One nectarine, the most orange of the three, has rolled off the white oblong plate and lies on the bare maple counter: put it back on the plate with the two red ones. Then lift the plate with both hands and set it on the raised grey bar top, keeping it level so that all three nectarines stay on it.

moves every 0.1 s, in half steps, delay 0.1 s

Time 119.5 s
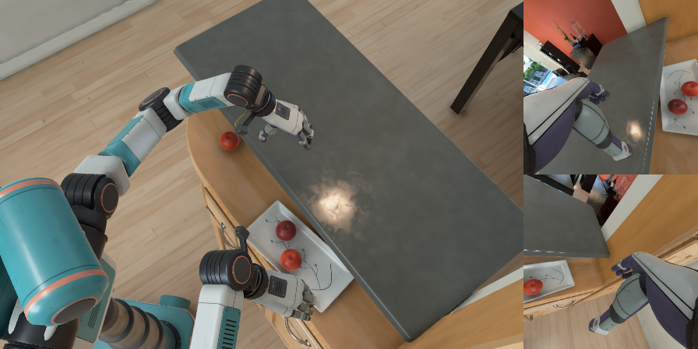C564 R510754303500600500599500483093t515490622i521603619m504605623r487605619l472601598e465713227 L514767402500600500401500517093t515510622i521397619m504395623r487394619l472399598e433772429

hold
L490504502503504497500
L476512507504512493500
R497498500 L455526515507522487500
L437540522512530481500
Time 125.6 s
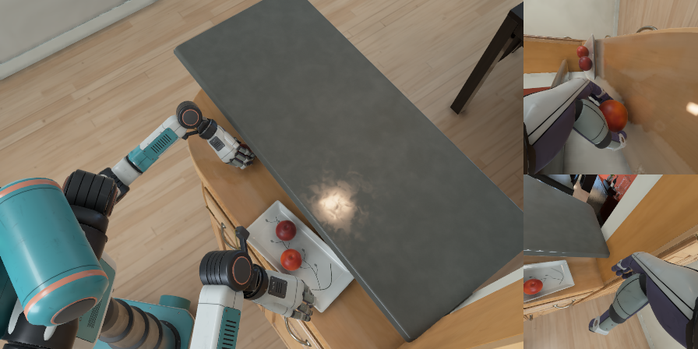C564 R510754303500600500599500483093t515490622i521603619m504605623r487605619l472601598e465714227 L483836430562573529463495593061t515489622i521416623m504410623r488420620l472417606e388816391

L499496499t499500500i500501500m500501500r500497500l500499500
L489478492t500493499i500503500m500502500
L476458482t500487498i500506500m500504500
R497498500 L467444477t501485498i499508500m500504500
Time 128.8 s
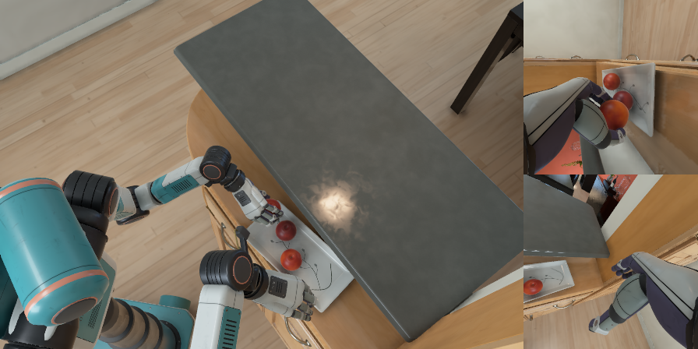C564 R510754303500600500599500483093t515490622i521603619m504605623r487605619l472601598e465713227 L506818374565573520477494597052t515484622i522418623m504417623r488421620l472420607e403822381

L559498404499508499500e566506464
L561498403500510500500e566504461
L561498403500510500500e566496475
L556496407499508499500e562490490
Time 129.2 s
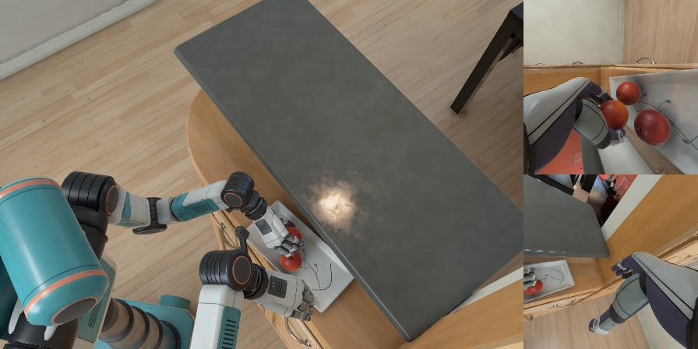C564 R510754303500600500599500483093t515490622i521603619m504605623r487605619l472601598e465714227 L520818353567573516483494598052t515484622i522418623m504417623r488421620l472420607e418823373

L551498416499508499500
L543498433
L532498450500504500500
L518498470e520492500
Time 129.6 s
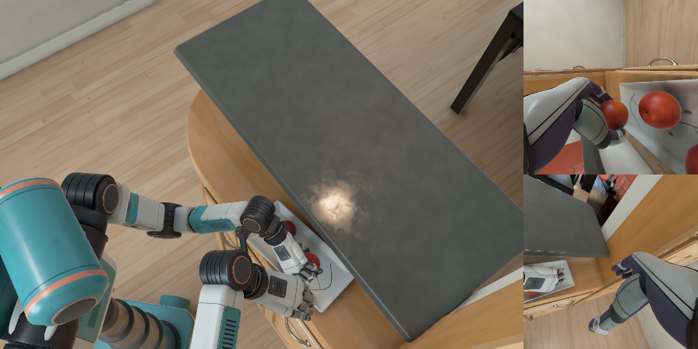C564 R510754303500600500599500483093t515490622i521603619m504605623r487605619l472601598e465714227 L530818336567573513487494599052t515484622i522418623m504417623r488421620l472420607e430821369

L505498489499502499500
hold
hold
hold
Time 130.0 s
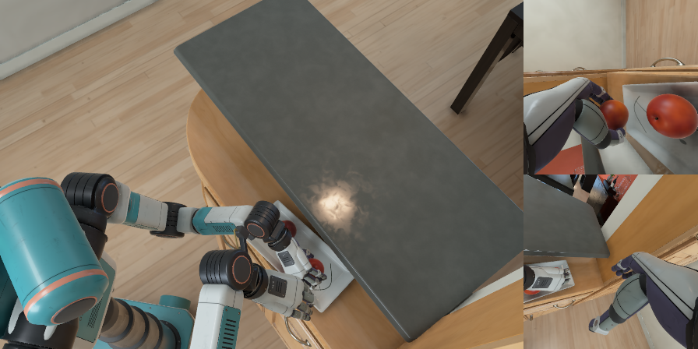C564 R510754303500600500599500483093t515490622i521603619m504605623r487605619l472601598e465713227 L532818333568573512489495599052t515484622i522418623m504417623r488421620l472420607e433820369

L506516506
L513534513t502488498i498512500
L520546517
L523550517
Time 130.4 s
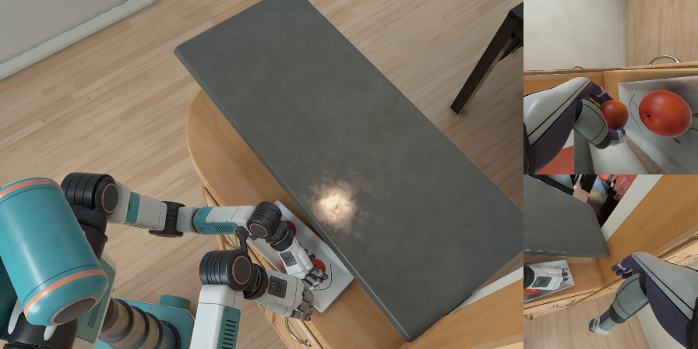C564 R510754303500600500599500483093t515490622i521603619m504605623r487605619l472601598e465713227 L534823335568573512489495599052t516484622i521417623m504417623r488421620l472420607e432821370

L519544512
L511534508e497502497
L504526504e497504494
L500520503e494504497
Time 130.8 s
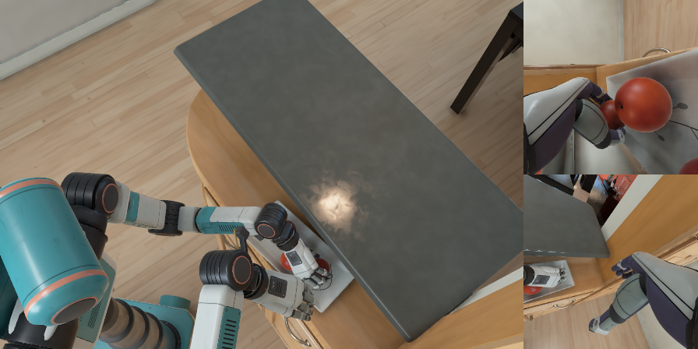C564 R510754303500600500599500483093t515490622i521603619m504605623r487605619l472601598e465713227 L538832337568573512489495599052t517484622i520417623m504417623r488421620l472420607e431821370

L499510501500500500500t499488498m501502499
hold
hold
hold
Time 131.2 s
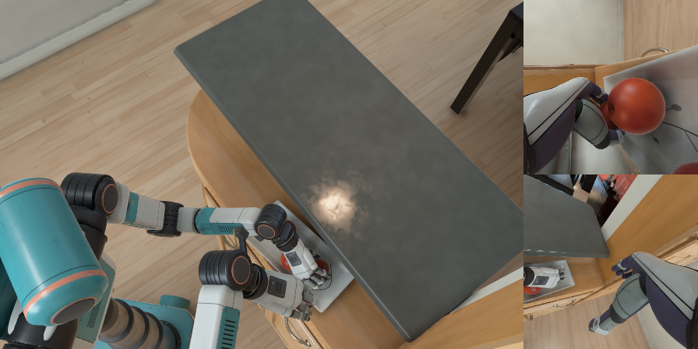C564 R510754303500600500599500483093t515490622i521603619m504605623r487605619l472601598e465714227 L538834337568572511489495599052t514484622i520418623m505417622r488421620l472420607e431821370

Lt501494499i500506500m500501500
Lt501500500i500499500m499500500
Lt501500500m500499500r500499500l500499500
Lt501500500i500499500
